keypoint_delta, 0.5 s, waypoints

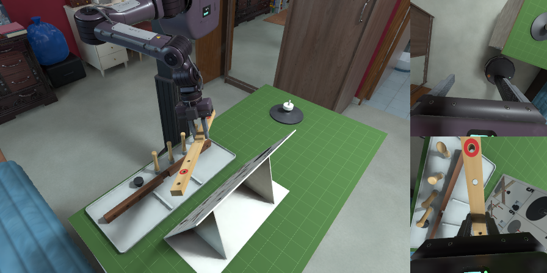R -17 577 654, 20 95 -25, 96 -24 -14, 29. L 394 400 1461, 0 100 0, -49 0 -87, 110. Base. Camera 761, 0 67 75, 100 0 0

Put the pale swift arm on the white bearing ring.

R534471552553483476496497499 L500500501501500499501501499 B500500500
